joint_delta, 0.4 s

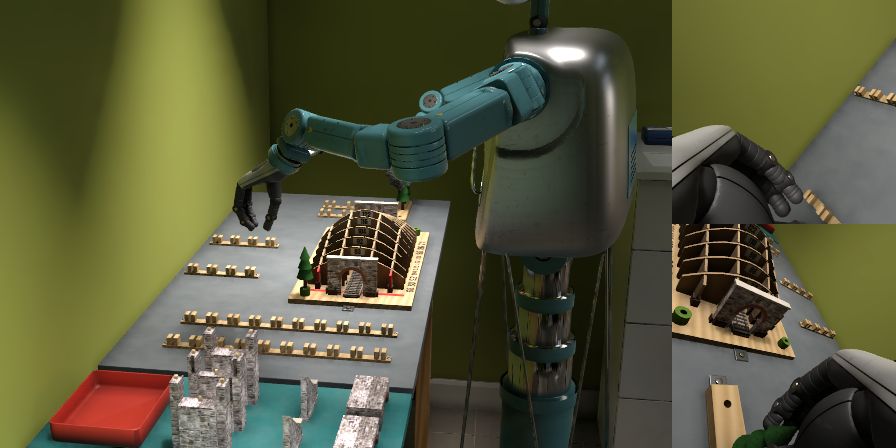R joints 56 73 -77 84 124 -43 -72, 444 -399 77, 3 4 -100, 56 83 5, 13, tips 15 31 125, 24 58 126, 6 59 126. L joints 65 75 -67 109 58 -58 41, 499 381 202, 0 0 -100, -100 0 0, 14, tips 15 -32 124, 24 -62 125, 7 -61 126. Torso joints 368. Base. Camera -295 2091 817, 33 -89 -31, -94 -35 0

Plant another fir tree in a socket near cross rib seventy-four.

R540524513551456471577487t501509498i499496499m500494498 L500499500499500500499501t500500500i500500500m500500500 B500500500
